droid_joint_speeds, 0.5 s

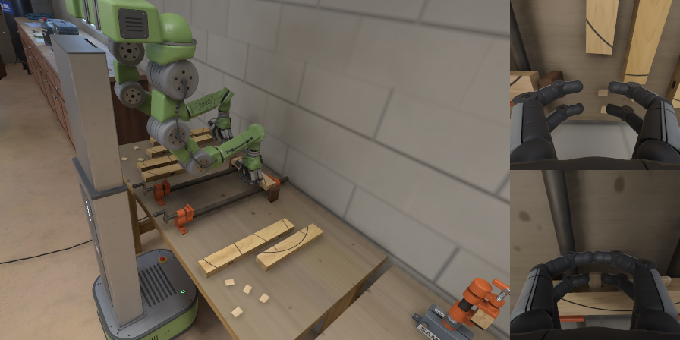R joints -5 -6 30 80 133 131 48, 467 -162 65, 0 0 -100, 0 100 0, 0, tips 18 -8 130, 18 5 130, -18 16 131, -18 -16 131. L joints -6 -1 42 67 128 138 44, 517 154 120, 0 0 -100, -1 100 0, 32, tips 18 24 131, 18 -24 131, -18 -24 130, -18 24 130. Torso joints 800. Base. Camera -280 -978 807, 59 62 -52, 77 -63 13

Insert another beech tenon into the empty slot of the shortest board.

[0.01, 0.08, -0.02, -0.07, 0.01, -0.02, 0.00, 1.00, 0.000, 0.000, 0.000, 0.000, 0.000, 0.000, 0.000, 0.000, 0.000, 0.000, 0.000, 0.000, 0.00, 0.00, 0.00, 0.00, 0.00, 0.00, 0.00, 0.75, 0.000, 0.000, 0.000, 0.000, 0.000, 0.000, 0.000, 0.000, 0.000, 0.000, 0.000, 0.000, 0.000, 0.000, 0.000, 0.000]
